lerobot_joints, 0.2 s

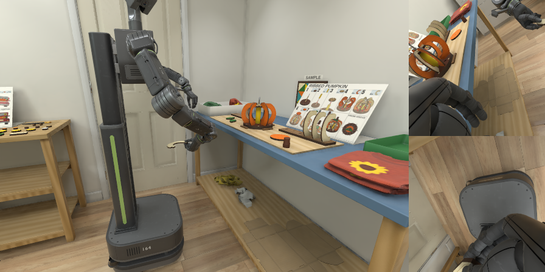R joints 16 44 -59 85 100 -70 68, 265 -120 756, -57 82 0, 0 0 -100, 1, tips 13 31 105, 20 45 105, 6 44 105, -9 36 47, -18 35 43. L joints 79 81 -109 122 88 -30 -27, 383 253 907, 0 0 -100, -50 87 0, 18, tips 13 -24 104, 20 -55 106, 6 -54 105, -8 -34 55, -18 -33 50. Torso joints 779. Base. Camera 84 -1121 1088, 26 92 -28, 96 -28 -1
{"right_j1.pos": 16.1, "right_j2.pos": 44.5, "right_j3.pos": -58.6, "right_j4.pos": 84.7, "right_j5.pos": 100.4, "right_j6.pos": -69.8, "right_j7.pos": 67.7, "right_grip.pos": 1, "right_thumb_x.pos": 13.4, "right_thumb_y.pos": 31.2, "right_thumb_z.pos": 105.0, "right_index_x.pos": 20.3, "right_index_y.pos": 45.1, "right_index_z.pos": 105.3, "right_middle_x.pos": 5.7, "right_middle_y.pos": 44.4, "right_middle_z.pos": 105.1, "right_ring_x.pos": -8.7, "right_ring_y.pos": 36.2, "right_ring_z.pos": 47.1, "right_little_x.pos": -18.3, "right_little_y.pos": 35.2, "right_little_z.pos": 42.9, "left_j1.pos": 78.5, "left_j2.pos": 81.1, "left_j3.pos": -109.4, "left_j4.pos": 122.1, "left_j5.pos": 88.4, "left_j6.pos": -30.3, "left_j7.pos": -27.0, "left_grip.pos": 22, "left_thumb_x.pos": 12.8, "left_thumb_y.pos": -24.1, "left_thumb_z.pos": 104.3, "left_index_x.pos": 19.8, "left_index_y.pos": -54.9, "left_index_z.pos": 105.7, "left_middle_x.pos": 5.7, "left_middle_y.pos": -54.5, "left_middle_z.pos": 105.3, "left_ring_x.pos": -8.4, "left_ring_y.pos": -34.0, "left_ring_z.pos": 55.4, "left_little_x.pos": -17.7, "left_little_y.pos": -33.2, "left_little_z.pos": 49.8, "t1.pos": 778.7, "forward.pos": 0.0, "left.pos": 0.0, "turn_left.pos": 0.0}

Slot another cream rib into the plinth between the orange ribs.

{"right_j1.pos": 16.1, "right_j2.pos": 44.5, "right_j3.pos": -58.8, "right_j4.pos": 84.7, "right_j5.pos": 100.5, "right_j6.pos": -69.7, "right_j7.pos": 67.7, "right_grip.pos": 0, "right_thumb_x.pos": 13.6, "right_thumb_y.pos": 48.5, "right_thumb_z.pos": 97.9, "right_index_x.pos": 18.2, "right_index_y.pos": 36.8, "right_index_z.pos": 101.5, "right_middle_x.pos": 4.5, "right_middle_y.pos": 35.1, "right_middle_z.pos": 99.8, "right_ring_x.pos": -9.0, "right_ring_y.pos": 35.6, "right_ring_z.pos": 46.9, "right_little_x.pos": -18.0, "right_little_y.pos": 35.2, "right_little_z.pos": 42.8, "left_j1.pos": 78.5, "left_j2.pos": 81.1, "left_j3.pos": -109.4, "left_j4.pos": 122.1, "left_j5.pos": 88.3, "left_j6.pos": -30.3, "left_j7.pos": -26.9, "left_grip.pos": 23, "left_thumb_x.pos": 12.8, "left_thumb_y.pos": -23.9, "left_thumb_z.pos": 104.2, "left_index_x.pos": 19.8, "left_index_y.pos": -54.9, "left_index_z.pos": 105.7, "left_middle_x.pos": 5.6, "left_middle_y.pos": -54.9, "left_middle_z.pos": 105.4, "left_ring_x.pos": -8.4, "left_ring_y.pos": -34.6, "left_ring_z.pos": 55.2, "left_little_x.pos": -17.5, "left_little_y.pos": -33.3, "left_little_z.pos": 49.8, "t1.pos": 802.9, "forward.pos": 0.1, "left.pos": 0.0, "turn_left.pos": 0.0}
